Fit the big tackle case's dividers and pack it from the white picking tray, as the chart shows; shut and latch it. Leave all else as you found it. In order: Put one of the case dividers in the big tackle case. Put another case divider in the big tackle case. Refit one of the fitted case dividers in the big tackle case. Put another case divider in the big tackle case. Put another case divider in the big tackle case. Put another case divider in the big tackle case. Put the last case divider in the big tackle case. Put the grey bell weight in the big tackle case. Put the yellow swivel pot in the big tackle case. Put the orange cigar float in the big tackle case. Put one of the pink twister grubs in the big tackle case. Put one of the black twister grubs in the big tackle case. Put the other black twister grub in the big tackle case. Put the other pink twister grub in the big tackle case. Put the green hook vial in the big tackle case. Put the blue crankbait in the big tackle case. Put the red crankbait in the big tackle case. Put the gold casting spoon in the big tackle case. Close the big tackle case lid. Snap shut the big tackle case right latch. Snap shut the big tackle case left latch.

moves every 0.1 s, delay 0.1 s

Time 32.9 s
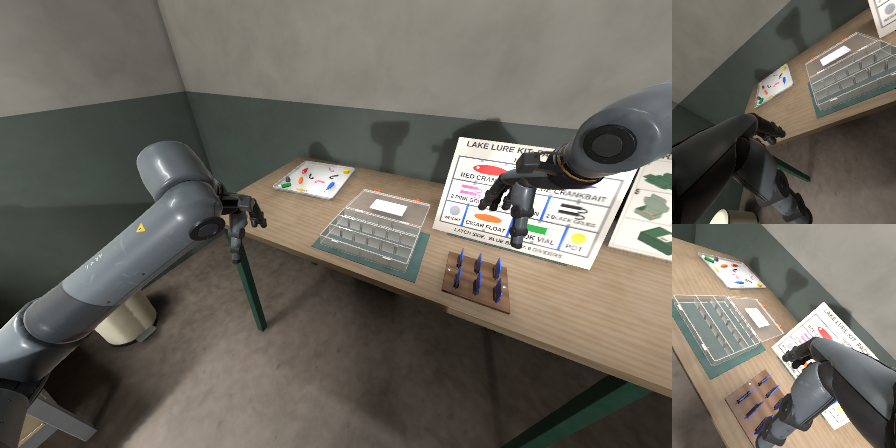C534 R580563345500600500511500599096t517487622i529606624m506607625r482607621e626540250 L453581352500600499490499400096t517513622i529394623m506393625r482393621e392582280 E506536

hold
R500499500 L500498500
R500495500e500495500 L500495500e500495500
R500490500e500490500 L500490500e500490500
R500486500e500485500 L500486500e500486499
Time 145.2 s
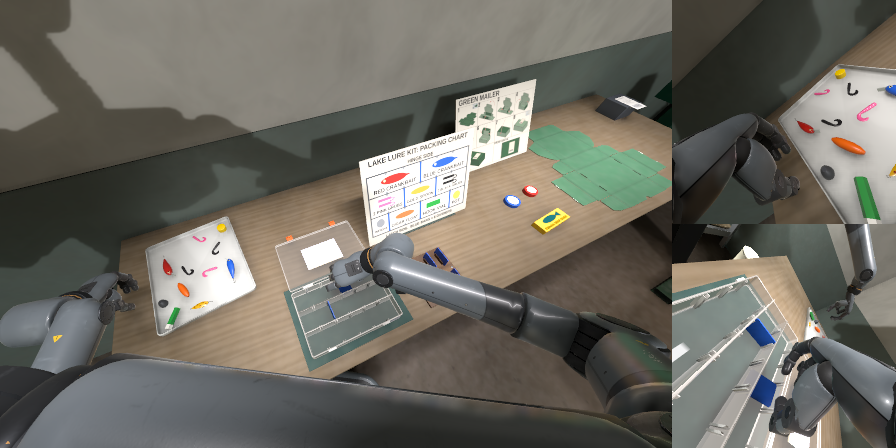C553 R506665325488592537406501465019t517522609i526571609m506544575r487540567e601596266 L364656305499600503541503409034t517479623i526428624m506428624r487460566e411596201 E506554

Rt500493499i501506500
hold
Rt500495500
hold
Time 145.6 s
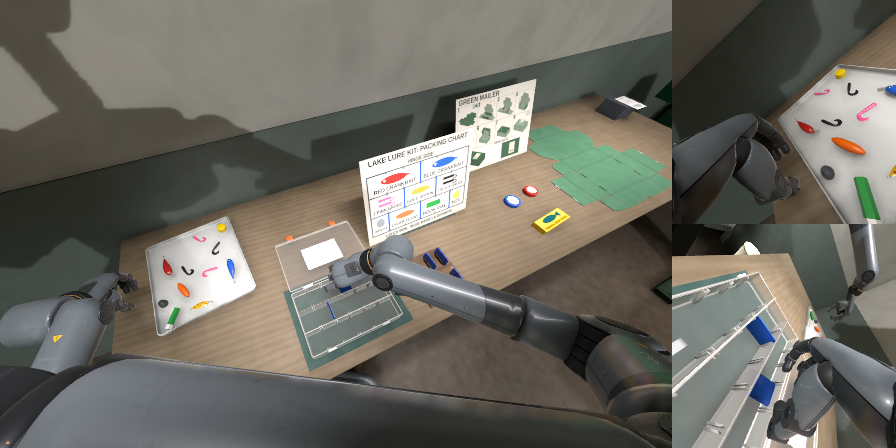C553 R506666325487591539406502465027t517516608i527576609m506544575r487540567e601597265 L364656305499600503541503409034t517479623i526428624m506428624r487460566e411596201 E506554

R500505500
R500512500
R500516500
R500516500
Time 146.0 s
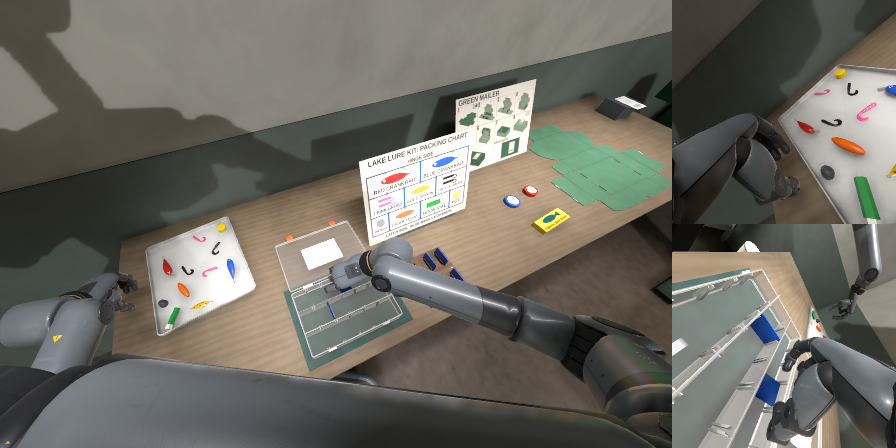C553 R506669325487591539406502465027t517516608i527576609m506544575r487540567e600597265 L364656305499600503541503409034t517479623i526428624m506428624r487460566e411596201 E506554

R500514500
R500511500
R500508500
R500505500
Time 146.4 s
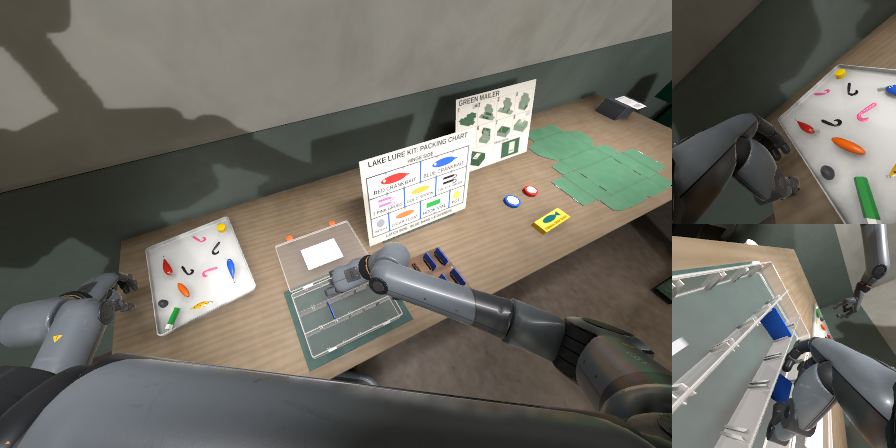C553 R506674325487591539406502465027t517516608i527576609m506544575r487540567e598599265 L364656305499600503541503409034t517479623i526428624m506428624r487460566e411596201 E506554

R500503500
hold
hold
hold
R500501500499500502500
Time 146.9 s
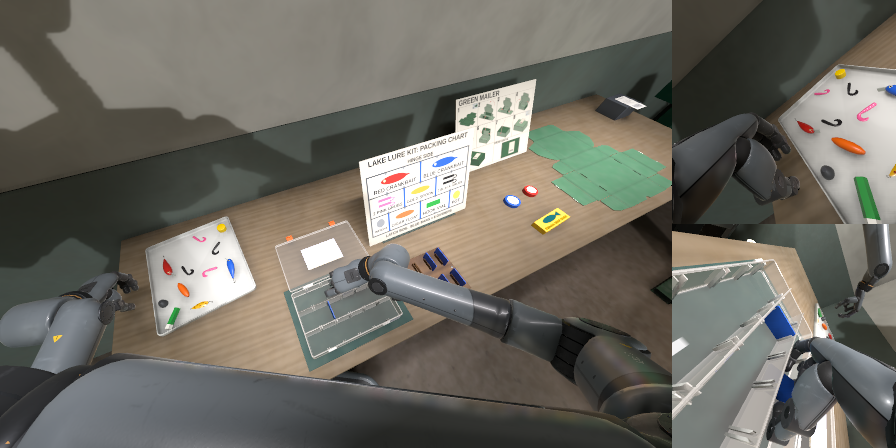C553 R506676325487591539406502465027t517516608i527576609m506544575r487540567e598599265 L364656305499600503541503409034t517479623i526428624m506428624r487460566e411596201 E506554

R501502500499500504500t500503500i500497500
R501502500499500503500t500505500i500495500
Ri500495500
Rt500504500i500495500
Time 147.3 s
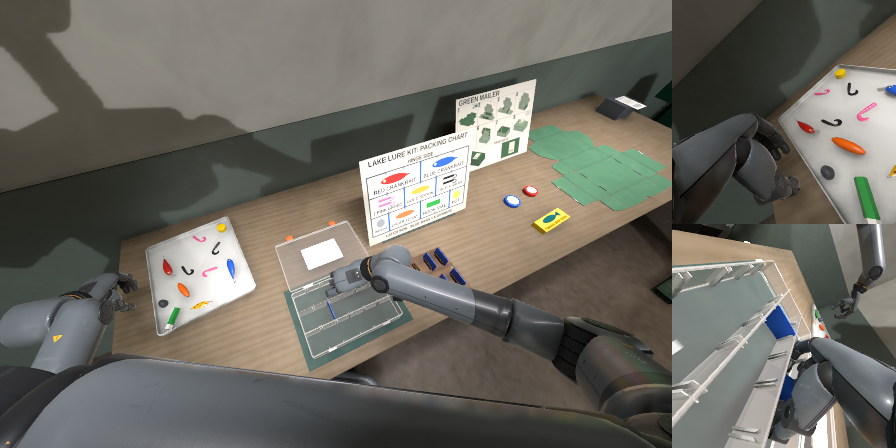C553 R506676325484591538406498465024t517518608i526574609m506544575r487540567e598599265 L364656305499600503541503409034t517479623i526428624m506428624r487460566e411596201 E506554

Ri500495500
Rt500498500i500499500
Rt500500499i500498498m500500499r500500499
Rt501503499i500496498m500500497r500500497
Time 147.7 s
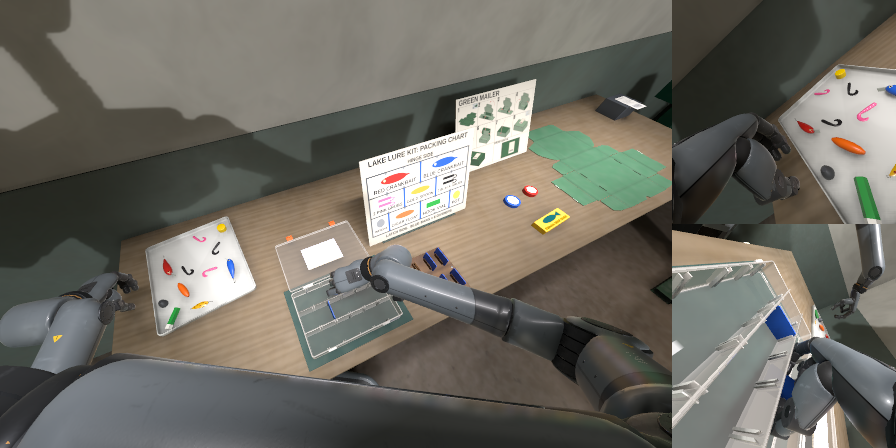C553 R506676325484591537406498465020t517520608i526570610m506544575r487540567e598599265 L364656305499600503541503409034t517479623i526428624m506428624r487460566e411596201 E506554

Rt501506499i500495498
Rm500500497r500500497
Rt500506499i499494499m500500497r500500497
Rm500500497r500500497
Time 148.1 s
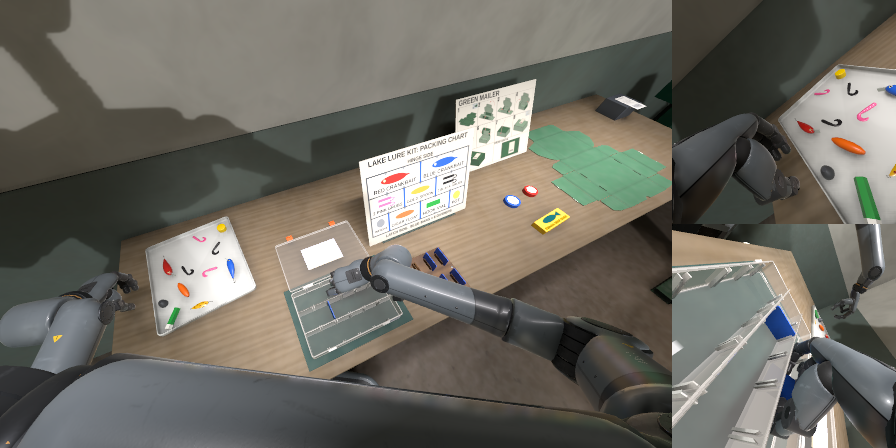C553 R506676325484591537406498465019t517521607i526569608m506544572r487540564e598599265 L364656305499600503541503409034t517479623i526428624m506428624r487460566e411596201 E506554

Rm500500497r500500497
Rm500500497r500500497
R500499500501500497500
R499497500503500493500m500500497r500501498
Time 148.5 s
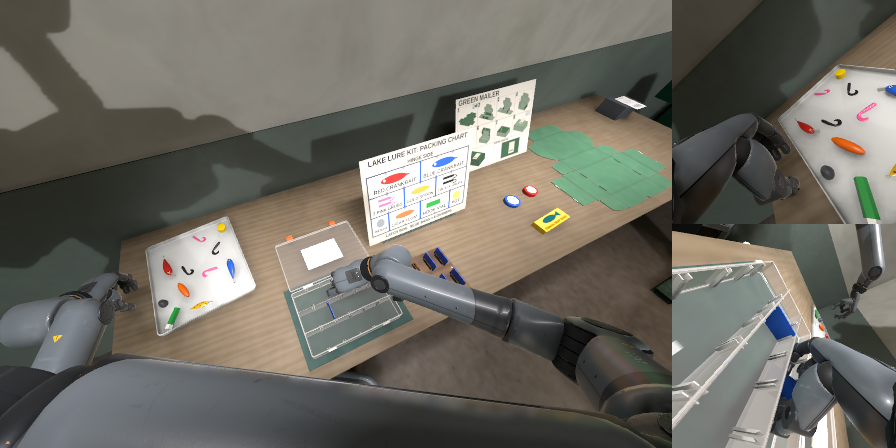C553 R506676325484591537406498465018t517522608i526569609m506544568r487540560e598599265 L364656305499600503541503409034t517479623i526428624m506428624r487460566e411596201 E506554

R499496500504500491500
R498494500505500491500t501506499i500495499m500500497r500501498
R499493500504500492500m500501498r500501499
R499492500503500494500i500496499m500501498r500501499
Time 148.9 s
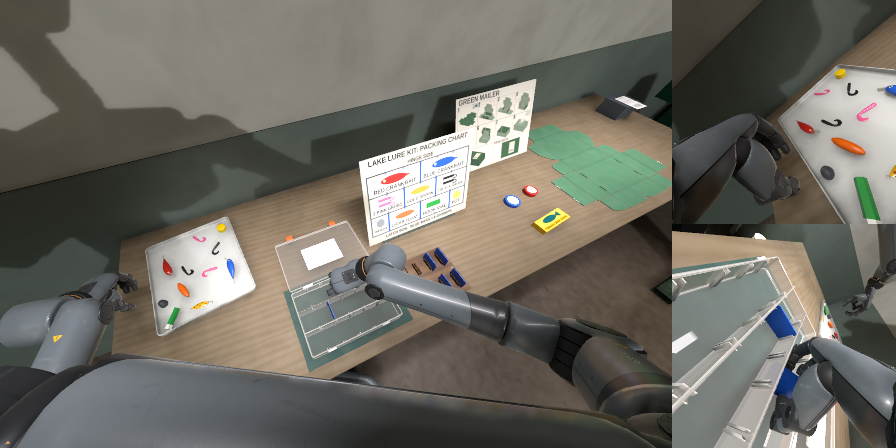C553 R506675325495591542407511465012t517525607i525563608m506544565r487541558e597600264 L364656305499600503541503409034t517479623i526428624m506428624r487460566e411596201 E506554

R499492500t500506498i499495499r500501499
R499491500t500507498
R501492500i500495499
R501491499t501506498i500496499
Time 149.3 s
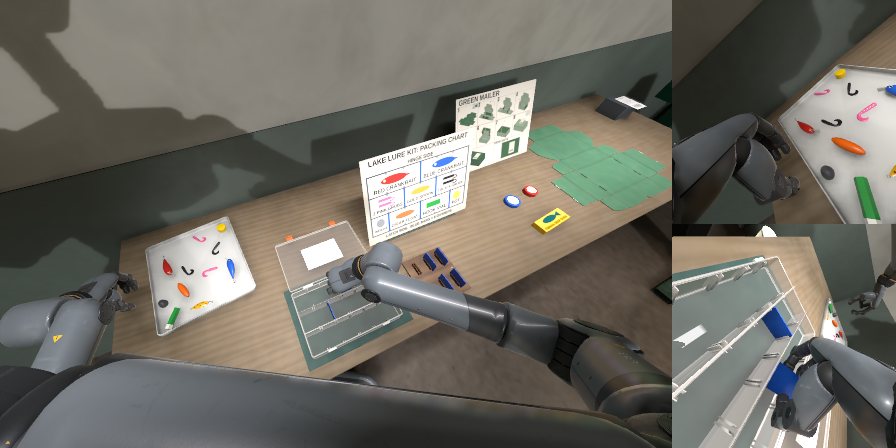C553 R506671325499590545408516466008t517528607i525559608m506545564r486543556e597600264 L364656305499600503541503409034t517479623i526428624m506428624r487460566e411596201 E506554

R501490499t501505499
R500490500i500497499
R500490501t500504499i500497499
R500490501t500505499i500496499
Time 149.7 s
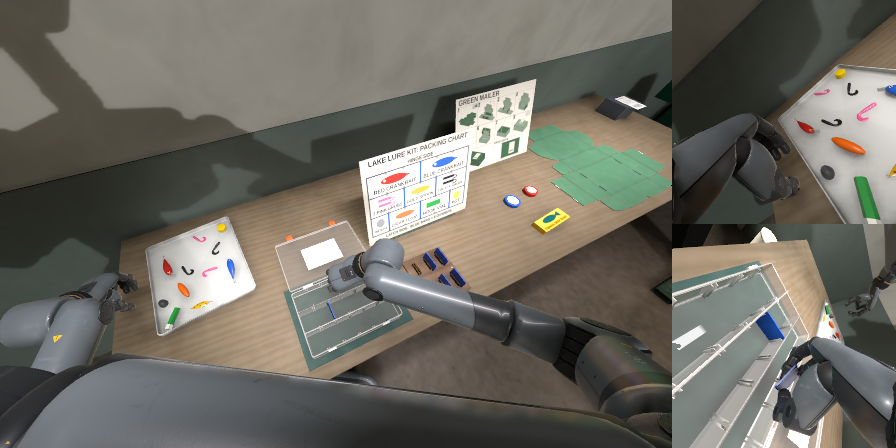C553 R506667325499589545408516466001t518533607i525556607m506545563r486543556e598599265 L364656305499600503541503409034t517479623i526428624m506428624r487460566e411596201 E506554

R500493500
Rt501505498i500496499
Rt501506498i500495499
hold
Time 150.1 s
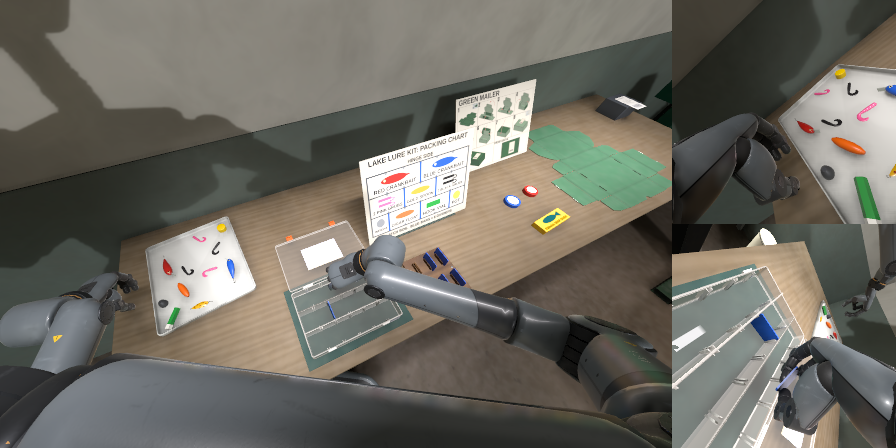C553 R506664325499590545407516466000t517534607i525555607m506545563r486543556e599598265 L364656305499600503541503409034t517479623i526428624m506428624r487460566e411596201 E506554

R500500500
R500496500t501507497i499495498
R500491500
R503485499
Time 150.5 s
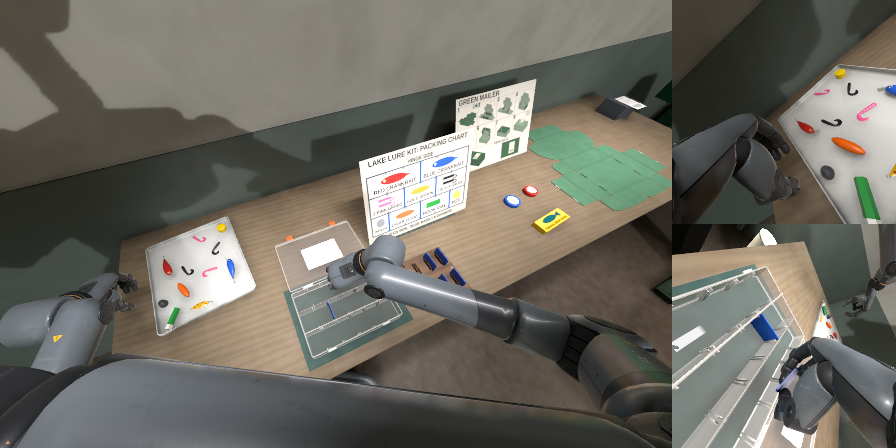C553 R506664325499590544407516466000t517534608i525554608m506545563r486543556e599598265 L364656305499600503541503409034t517479623i526428624m506428624r487460566e411596201 E506554

R507480499
R517479497498504500500
R527481496496510500500
R533489494494519501500
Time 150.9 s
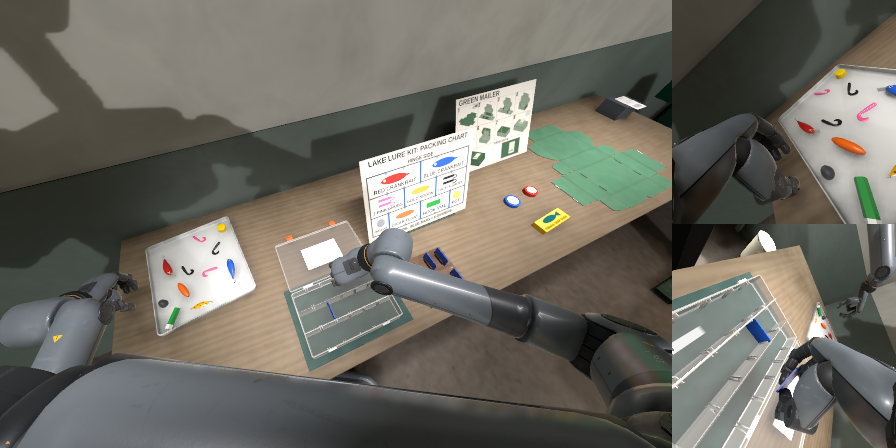C553 R510656325500590544407516468000t516534608i524553608m506545563r486543556e603595264 L364656305499600503541503409034t517479623i526428624m506428624r487460566e411596201 E506554

R535495495492527501500
R535498495491530502500
R536499495491531503500
R536500495492530504500
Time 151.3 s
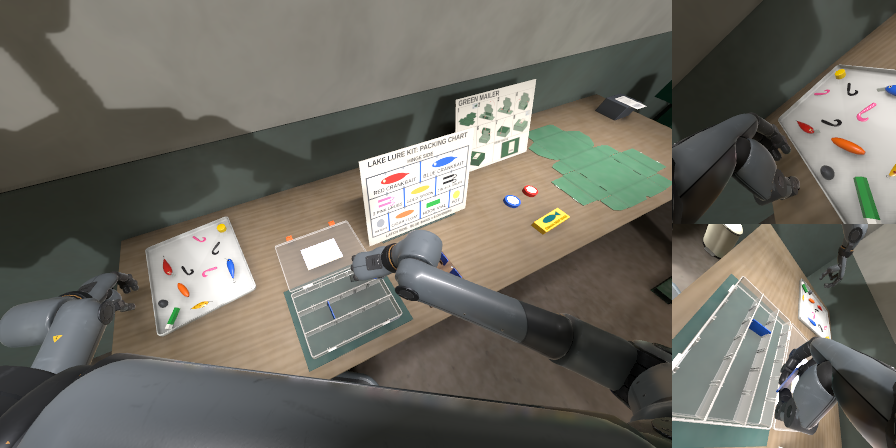C553 R525653322512594531401512501000t516534608i524553608m506545563r486543556e610593253 L364656305499600503541503409034t517479623i526428624m506428624r487460566e411596201 E506554

R536500495492530505500
R536500495493530506500
R537500495494531507500
R537501495495531508500e502498461
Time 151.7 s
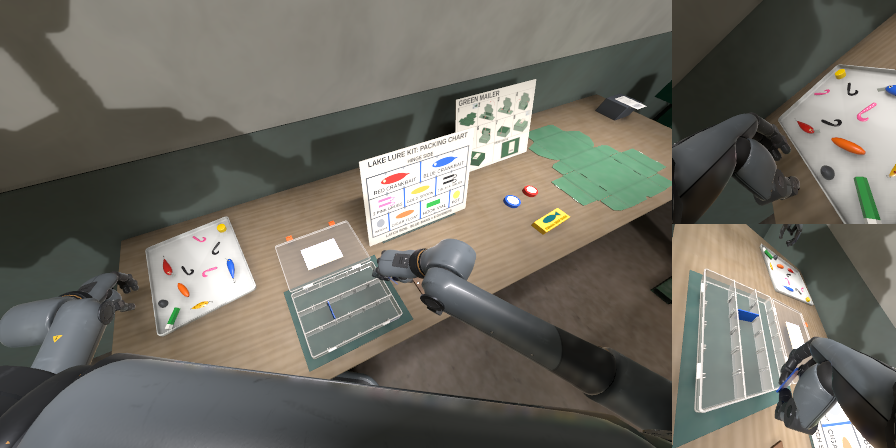C553 R540653319514598513410507543000t516534608i524553608m506545563r486543556e615591238 L364656305499600503541503409034t517479623i526428624m506428624r487460566e411596201 E506554

R536503495495530508500e498500461
R534510495496530508500
R531517496497528508500
R522525497499518505500
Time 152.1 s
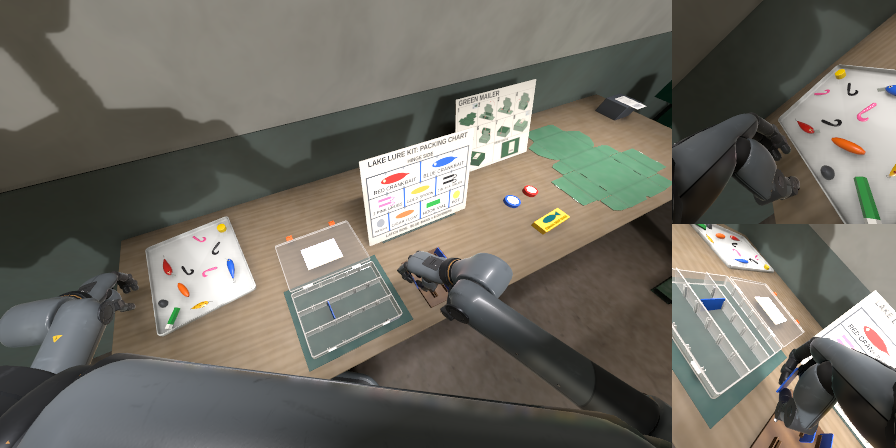C553 R556655316504600501438502579000t516534608i524553608m506545563r486543556e614591222 L364656305499600503541503409034t517479623i526428624m506428624r487460566e411596201 E506554

R512530498500507501500
R504528499
R501521500
R500510500500500500500
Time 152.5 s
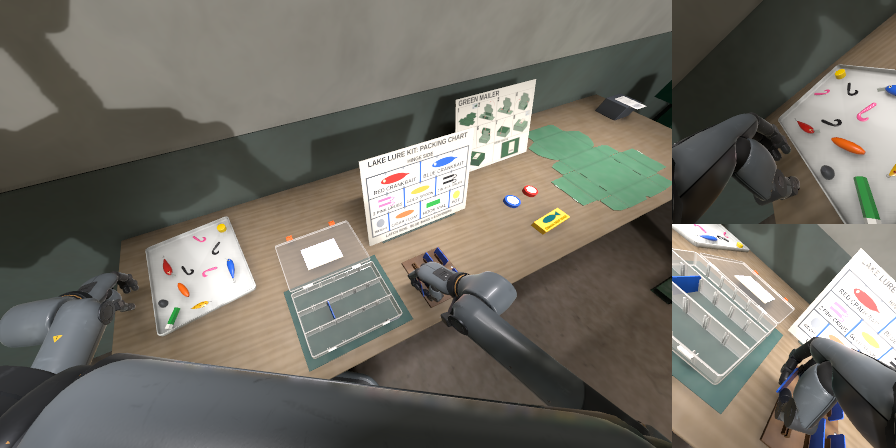C553 R562666315500600500452500588000t516534608i524553608m506545563r486543556e610594216 L364656305499600503541503409034t517479623i526428624m506428624r487460566e411596201 E506554

R500503500
hold
hold
R499508498
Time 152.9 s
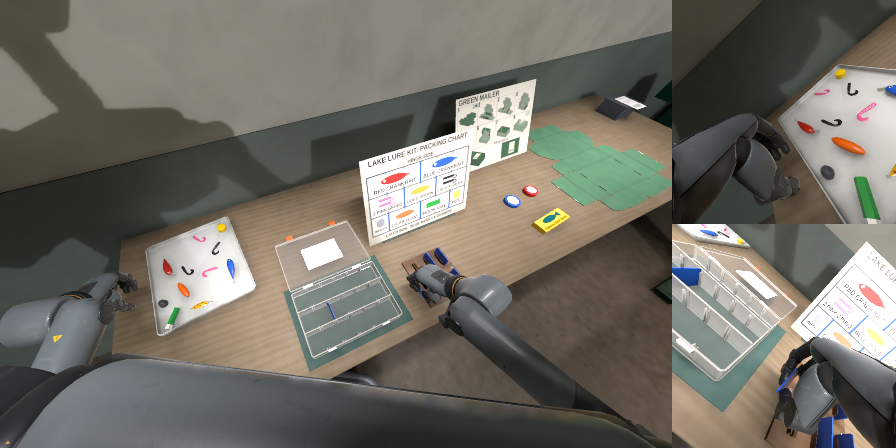C553 R562669315500600500452500588000t516534608i524553608m506545563r486543556e609596216 L364656305499600503541503409034t517479623i526428624m506428624r487460566e411596201 E506554

R497515497
R498514498
R499510499t502507497
Rt501501500i500502499m500500502r500499502
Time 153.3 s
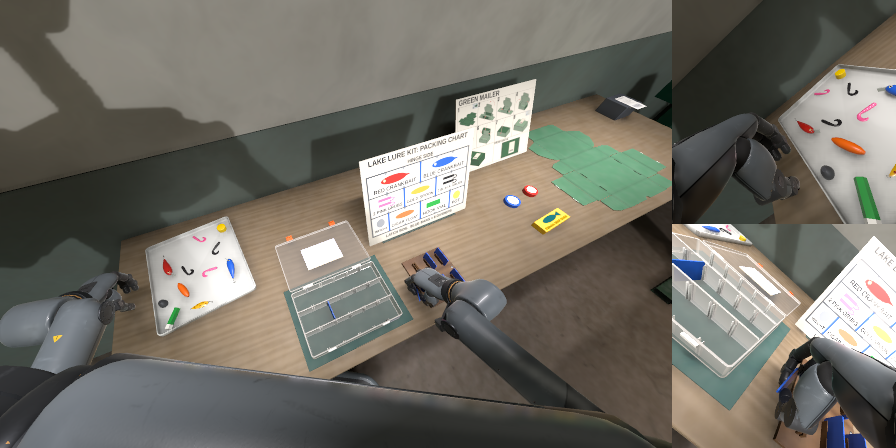C553 R561673314500600500452500588000t516534608i524553608m506545563r486543556e607597216 L364656305499600503541503409034t517479623i526428624m506428624r487460566e411596201 E506554

R500502500t502493499i502515501m500500504r500499505
Rt501483501i502522501m500497508r500498509
Rt501481501i502521501m500499509r500499508
Rt500488501i501511500m500500507
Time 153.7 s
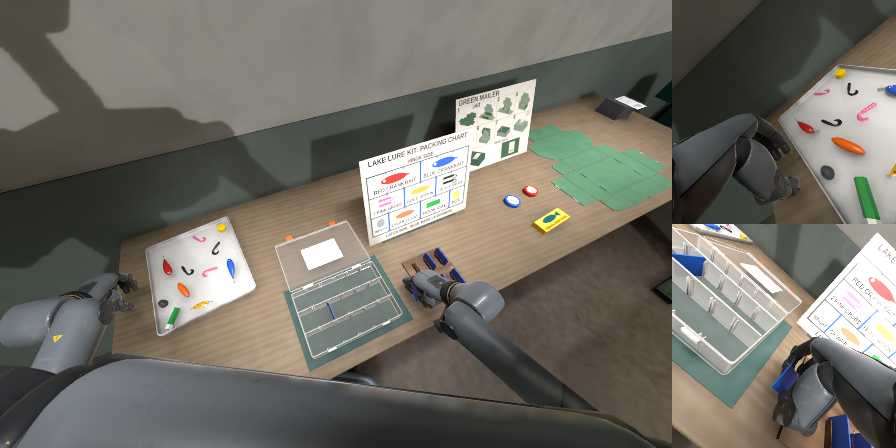C553 R561675314500600500452500588010t517528608i526566609m506544568r487541561e607598216 L364656305499600503541503409034t517479623i526428624m506428624r487460566e411596201 E506554

Rt500495499r500500502
hold
R500500501
R498499505
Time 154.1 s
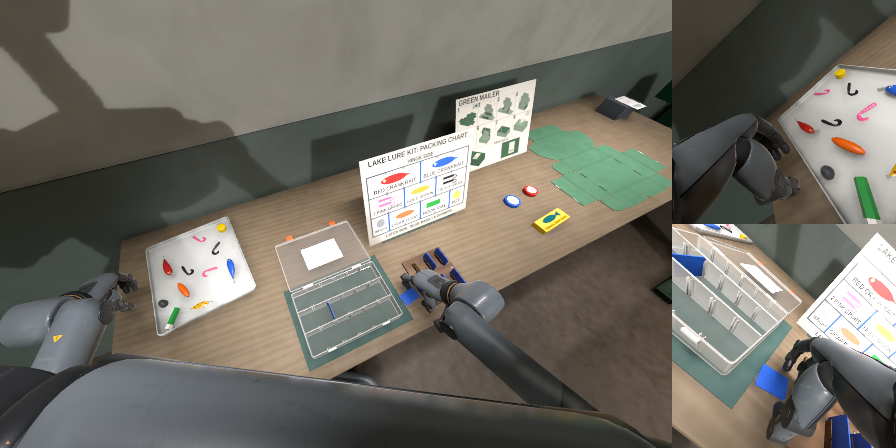C553 R561675314500600500452500588028t517516608i527577609m506544575r487541566e607598216 L364656305499600503541503409034t517479623i526428624m506428624r487460566e411596201 E506554

R497498509
R496497512
R496496513
R498490508
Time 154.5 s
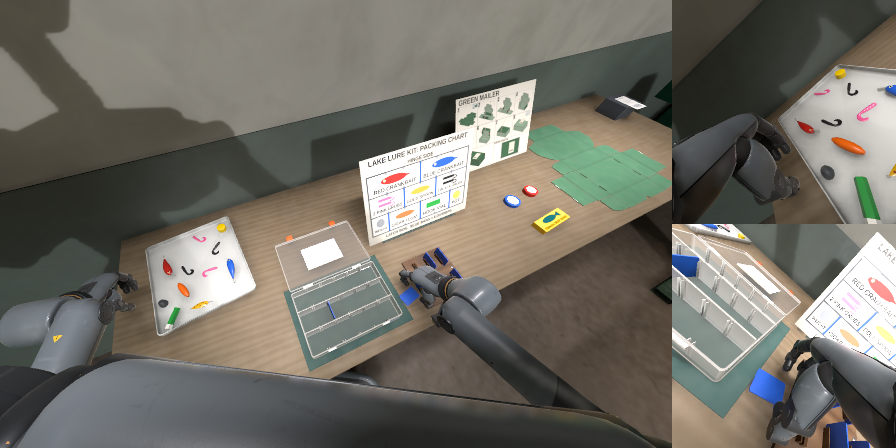C553 R560674318500600500452500588028t517516607i527577609m506544575r487541566e606599219 L364656305499600503541503409034t517479623i526428624m506428624r487460566e411596201 E506554

R501482503
R507477500
R511477498
R510484498
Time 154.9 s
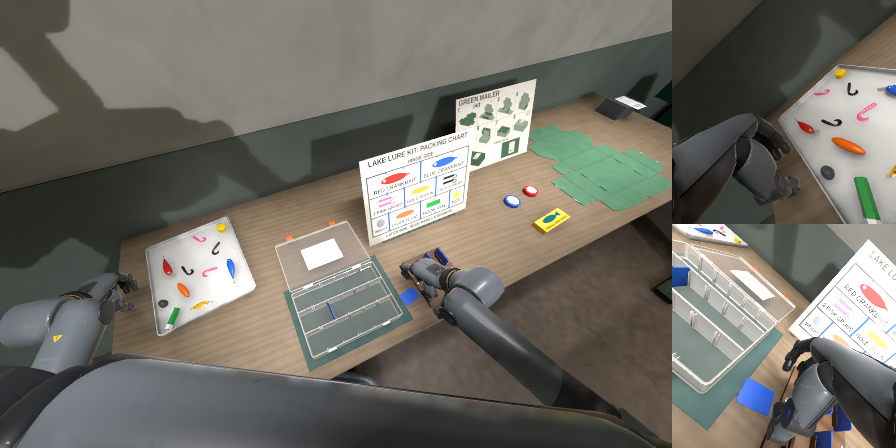C553 R561667320500600500452500588028t517516607i527577609m506544575r487541566e609597220 L364656305499600503541503409034t517479623i526428624m506428624r487460566e411596201 E506554

R507491500
hold
hold
hold
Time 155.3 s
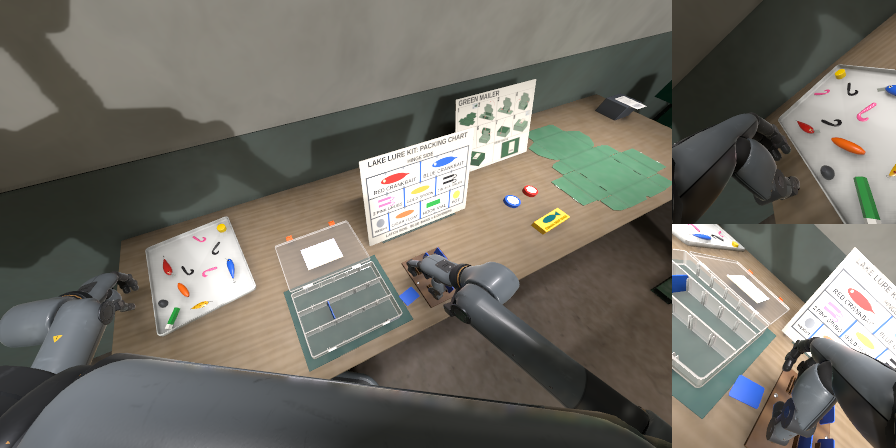C553 R564663320500600500452500588028t517516607i527577609m506544575r487541566e612594220 L364656305499600503541503409034t517479623i526428624m506428624r487460566e411596201 E506554

R496508497500502500500
R492517494500504500500
R490524492500505500500
R490525492501505500500
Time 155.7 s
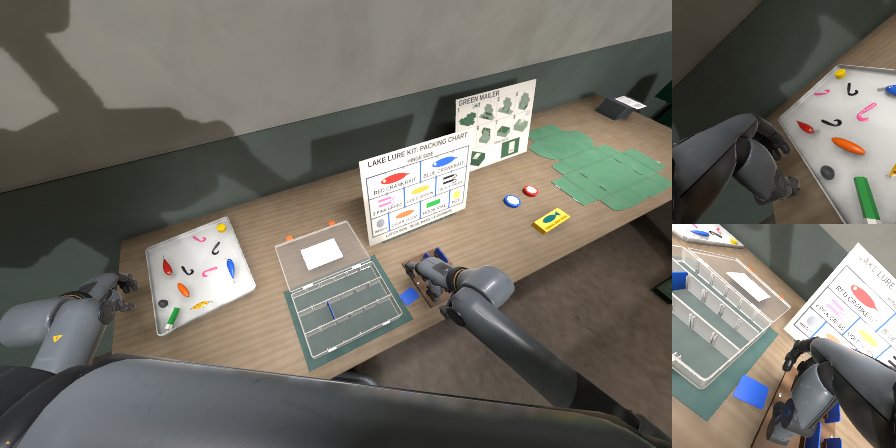C553 R562666318500600500454500589028t517516607i527577609m506544575r487541566e609596218 L364656305498600503541503409034t517479623i526428624m506428624r487460566e411596201 E506554

R493523495
R496521497
R498517500500500500500
R500512500
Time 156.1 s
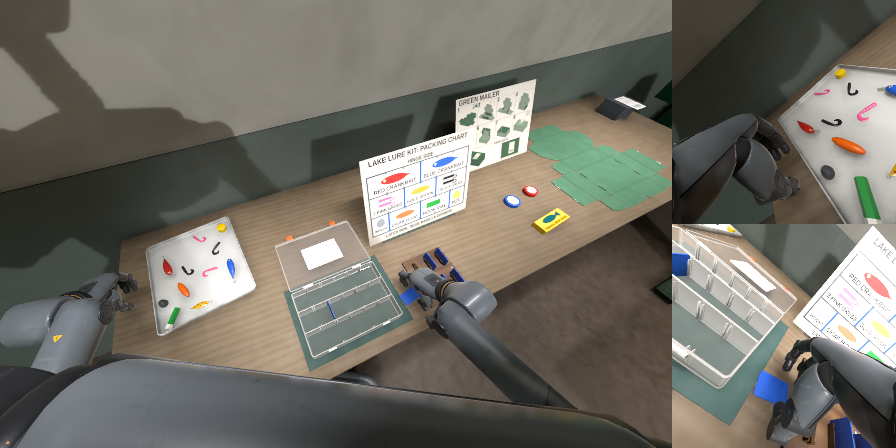C553 R559676316500600500458500591028t517516607i527577609m506544575r487541566e602602215 L364656305499600503541503409034t517479623i526428624m506428624r487460566e411596201 E506554

R500506500
hold
hold
hold
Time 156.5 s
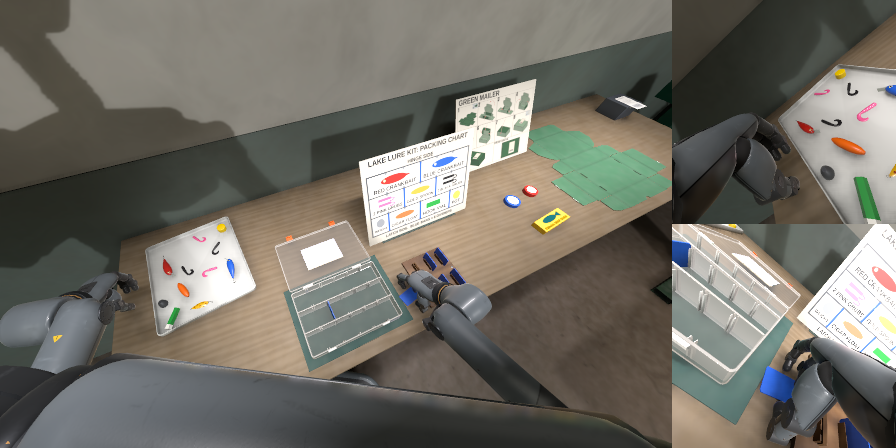C553 R559680316500600500458500591028t517516607i527577609m506544575r487541566e601603216 L364656305499600503541503409034t517479623i526428624m506428624r487460566e411596201 E506554

R501501500
R501502500
hold
R500501500
hold
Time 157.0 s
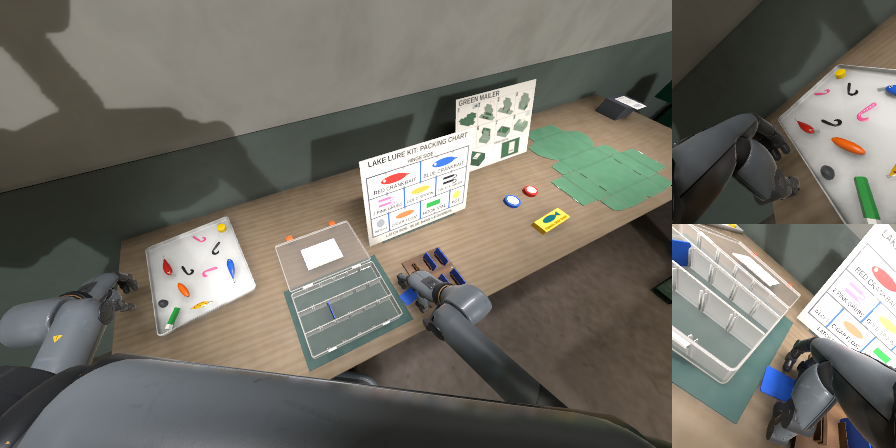C553 R559680316500600500458500591028t517516607i527577609m506544575r487541566e601603216 L364656305499600503541503409034t517479623i526428624m506428624r487460566e411596201 E506554

hold
R500502500
R500503500
hold
Ri500501501
Rt500499501
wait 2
Ri500502501
R500502500t500502500i500498500
Rt500505500i500495500
hold
Rt500504500i500495500
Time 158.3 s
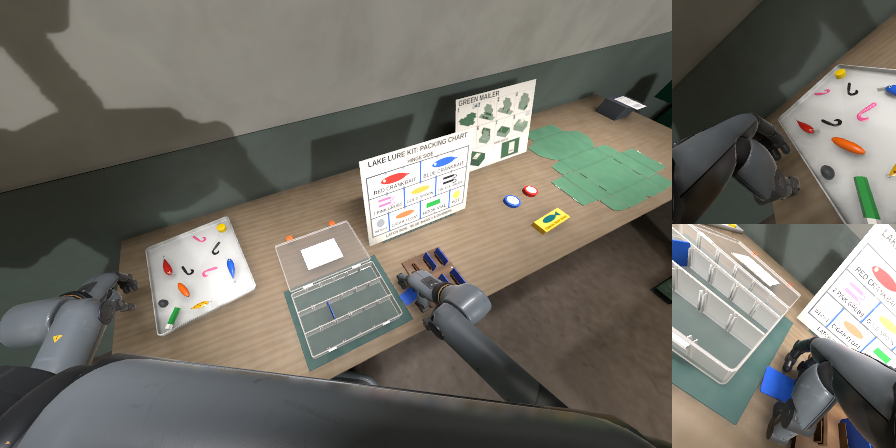C553 R559680316500600500458500591026t517517607i527575609m506544575r487541566e601603216 L364656305499600503541503409034t517479623i526428624m506428624r487460566e411596201 E506554

Rt500503500i500495500
hold
Rt500502500i500496500
Rt500499500i500499500
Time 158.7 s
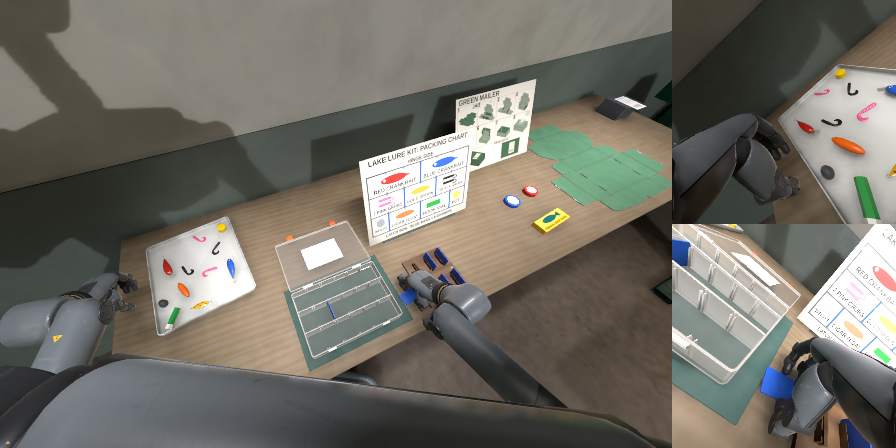C553 R559680316500600500458500591019t517521607i526569609m506544575r487541566e601603216 L364656305499600503541503409034t517479623i526428624m506428624r487460566e411596201 E506554

Rt500502500i500497499m500500498r500500498
Rm500500497r500500497
Rt500504499i499496499
Rt500503499m500500497r500500497
Rm500500497r500500497
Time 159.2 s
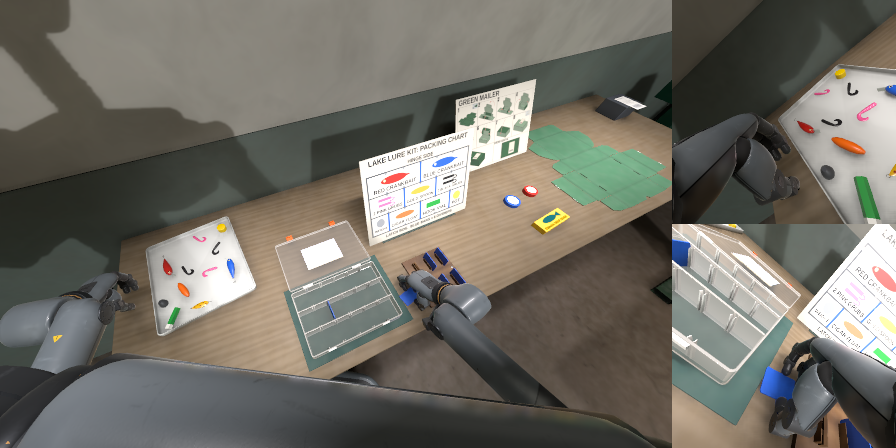C553 R559680316500600500458500591018t517522607i526569608m506544572r487541563e601603216 L364656305499600503541503409034t517479623i526428624m506428624r487460566e411596201 E506554

Rm500500497
Rm500500497r500500497
R501501499
R501499499m500500497r500501498
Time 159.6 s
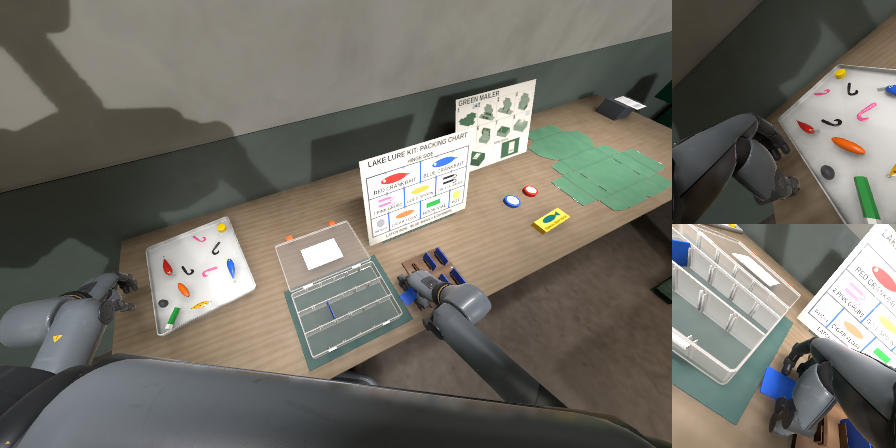C553 R559680316500600500458500591018t517522608i526569609m506544568r487541560e601603216 L364656305499600503541503409034t517479623i526428624m506428624r487460566e411596201 E506554

R501496499
R502493495500502500500
R505493489500505500500
R508496480500508500500
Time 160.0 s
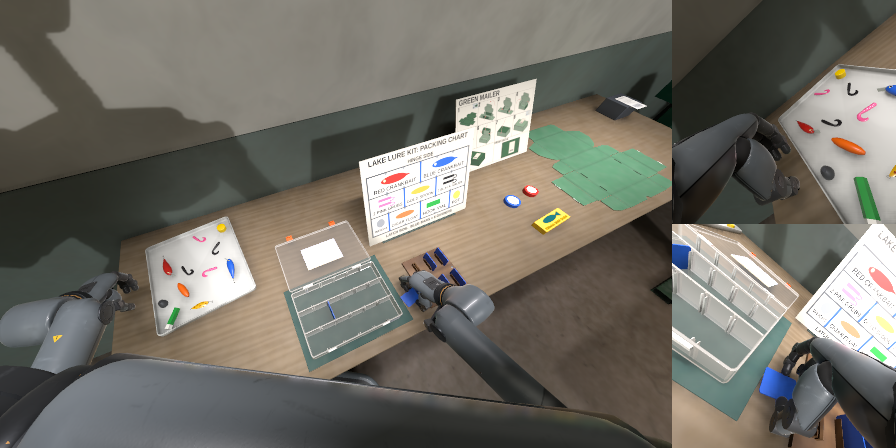C553 R560678314500600500460500592017t517522608i526569609m506544566r487542559e601602214 L364656305499600503541503409034t517479623i526428624m506428624r487460566e411596201 E506554

R511499474500510500500
R513500470500510500500
R514500470500510500500
R512501474500507499500
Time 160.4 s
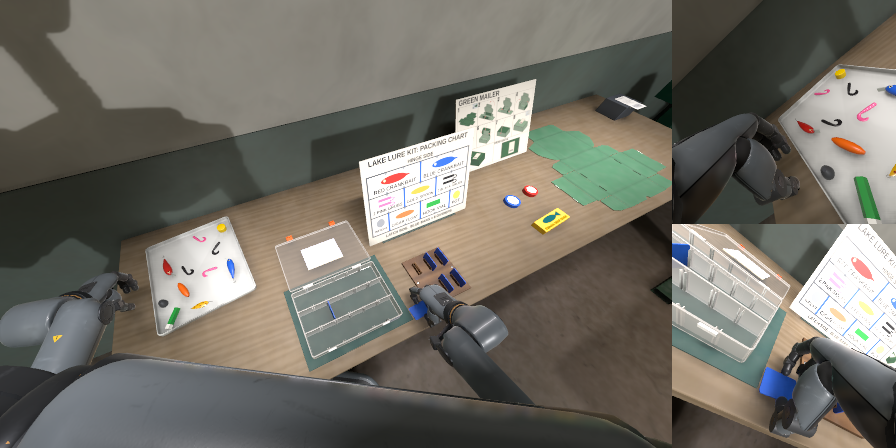C553 R565677303499600500473500596017t517522608i526569609m506544566r487542559e597600201 L364656305499600503541503409034t517479623i526428624m506428624r487460566e411596201 E506554

R509503479500503499500
R505505487500501500500
R503507494i500497499
R502505498t500501500i500499500
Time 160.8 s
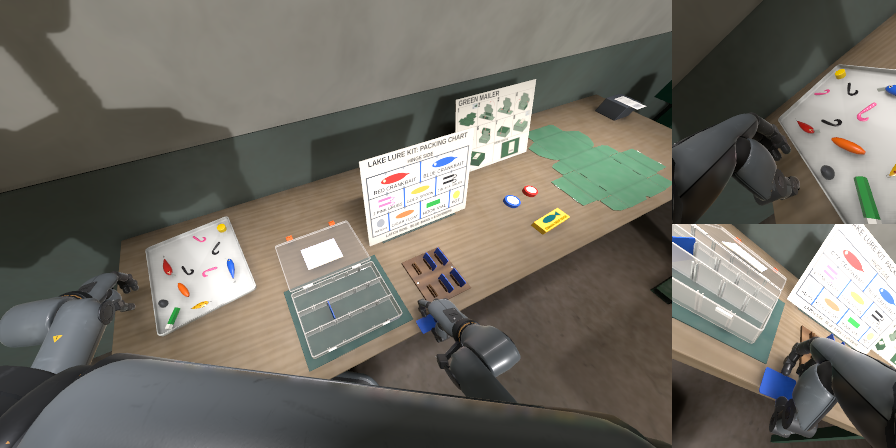C553 R568679295500600500478500598017t517522608i526569609m506544566r487542559e594596192 L364656305499600503541503409034t517479623i526428624m506428624r487460566e411596201 E506554

R500502499t500499500i500501500
Rt500498500
R500500500t500497500i500503500
Rt500495500i500505500m500500502r500500502
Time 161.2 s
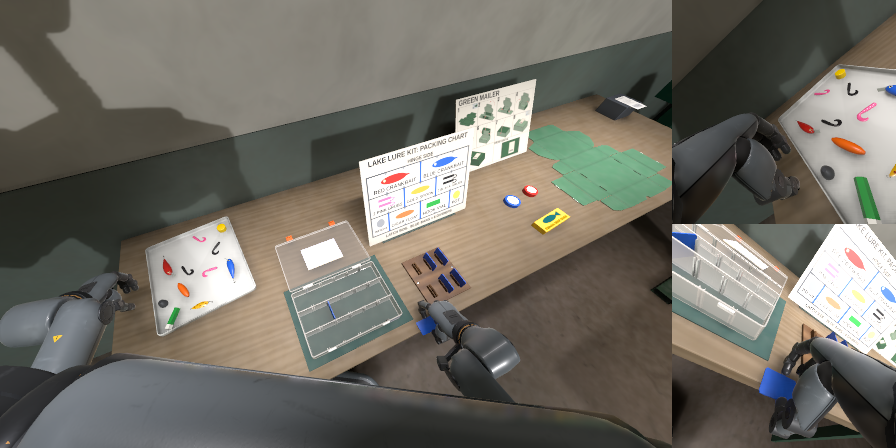C553 R568680295500600500478500598019t517521608i526570609m506544566r487542559e593596192 L364656305499600503541503409034t517479623i526428624m506428624r487460566e411596201 E506554

Rt500494500i501507500m500499505r500499505
Rm500500506r500499505
Rm500500506r500499505
Rm500500504
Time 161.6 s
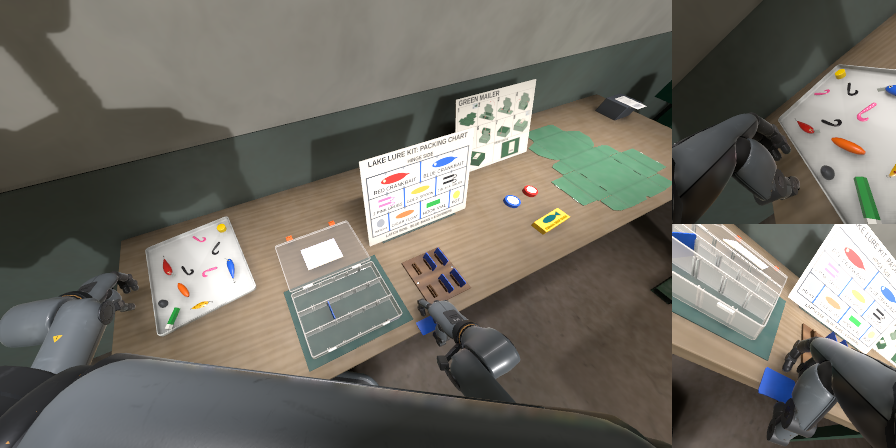C553 R568680295500600500478500598028t517515608i527577609m506544571r487541563e593596192 L364656305499600503541503409034t517479623i526428624m506428624r487460566e411596201 E506554

R500499500m500500503r500500502
R500493500
R500485500r500500501
R500475500
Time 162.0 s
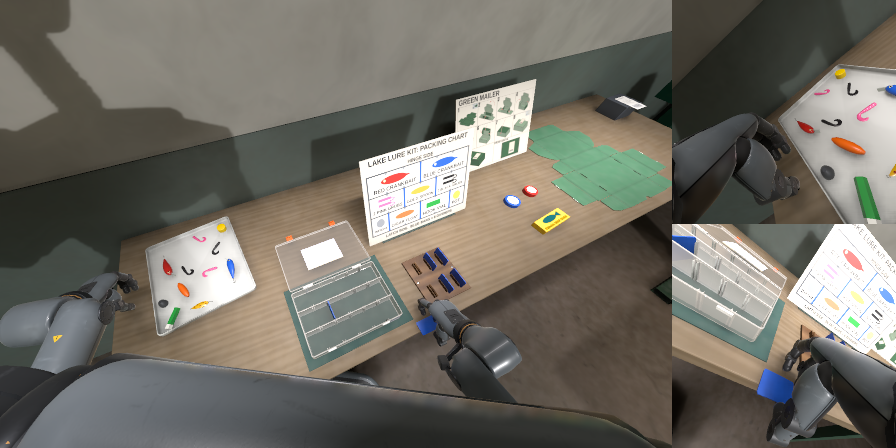C553 R568678295500600500478500598029t517515608i527577609m506544575r487540566e594596192 L364656305499600503541503409034t517479623i526428624m506428624r487460566e411596201 E506554

R500471499
R499481499
R500493500
hold
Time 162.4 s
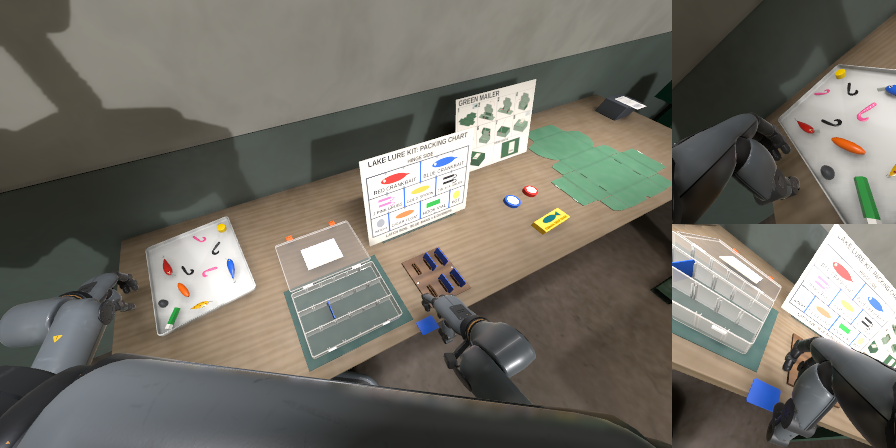C553 R568669295500600500478500598029t517515608i527577609m506544575r487540566e597592190 L364656305499600503541503409034t517479623i526428624m506428624r487460566e411596201 E506554

hold
hold
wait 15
Rt500498505i500505507m500500507
Rt500490512i501515514m500507526
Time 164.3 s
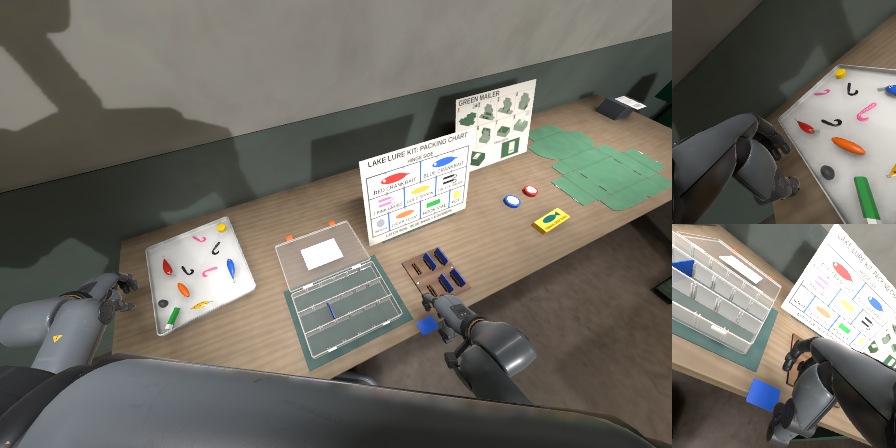C553 R568669295500600500478500598029t517515608i527577609m506544575r487540566e597592190 L364656305499600503541503409034t517479623i526428624m506428624r487460566e411596201 E506554

Rt500479514i502523513m500532544
Rt500476509i502521506m500556541
Rm500551522
Rm500534505
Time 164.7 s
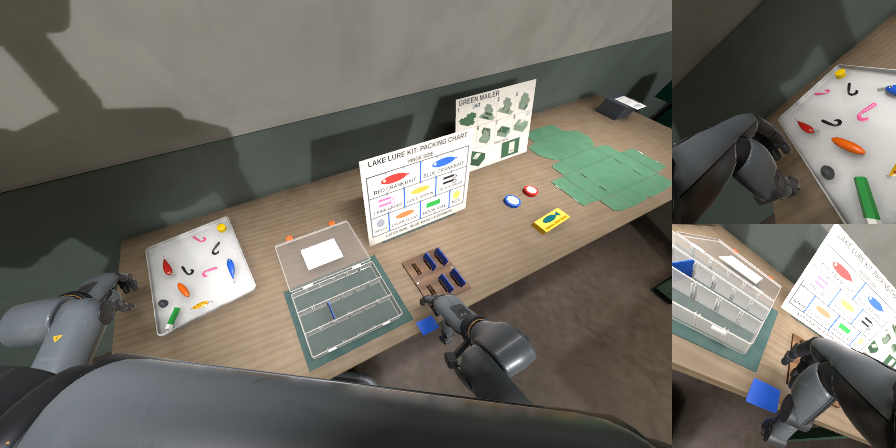C553 R568669295500600500478500598075t517496623i529601624m506572620r487540566e597592190 L364656305499600503541503409034t517479623i526428624m506428624r487460566e411596201 E506554

Rt500497499i500502500m500515499
Ri500501500
hold
hold
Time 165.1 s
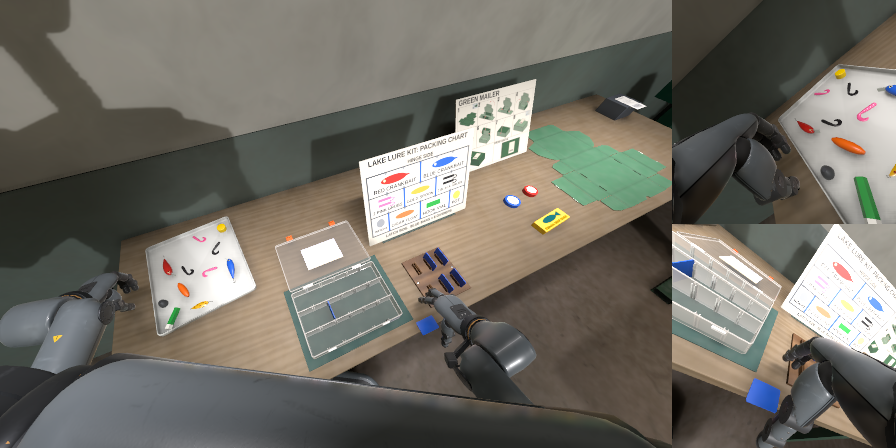C553 R568669295500600500478500598096t517488622i529607623m506607625r487540566e597592190 L364656305499600503541503409034t517479623i526428624m506428624r487460566e411596201 E506554

hold
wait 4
R501500496507499502500t500505501i500499500m500499500
R502501492514497503500t500513502i499494501m500493500
R502502490517497504500t500518502i499489501m500488500
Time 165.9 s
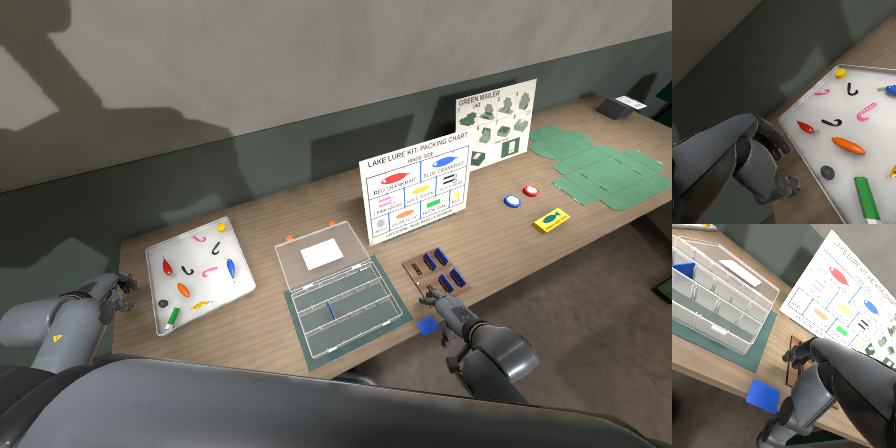C553 R568669294498600507477493597096t517490622i529605624m506607624r487540566e596591188 L364656305499600503541503409034t517479623i526428624m506428624r487460566e411596201 E506554

R502501490517497504500t500515501i499485501m500488500
R502502490517497505500t500512500i499487500m500488500
R502503491517497505500t500512500i499488500m500488500
R503503491517497505500t500515500i499488500m500488500
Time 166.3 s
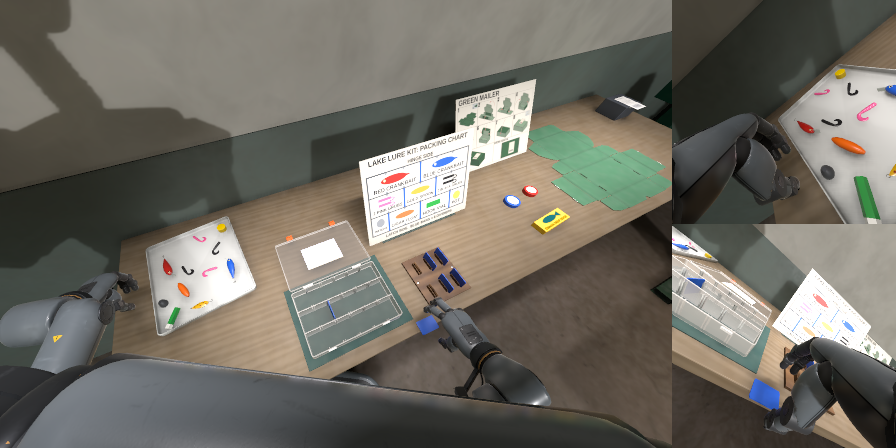C553 R569669291491595531474467591064t517509624i527588625m506591624r487540566e590587180 L364656305499600503541503409034t517479623i526428624m506428624r487460566e411596201 E506554

R503503491516497505500t500515500i499488500m500488500
R503503491516497505500i499488500m500488500
R502504491516497506500t500507500i499488500m500488500
R502504492517497506500t500502500i500495500m500488500
